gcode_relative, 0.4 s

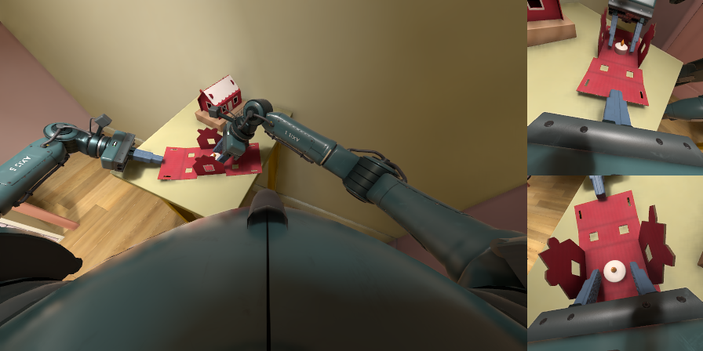R 466 157 17, -8 66 -75, 99 13 0, 52. L 444 334 28, 10 -85 -51, -99 -13 1, 0. Base. Camera 99 1 450, 57 1 -82, 2 -100 0

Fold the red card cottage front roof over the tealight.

T2 G91 G1 X2.3 Y-17.2 Z23.3
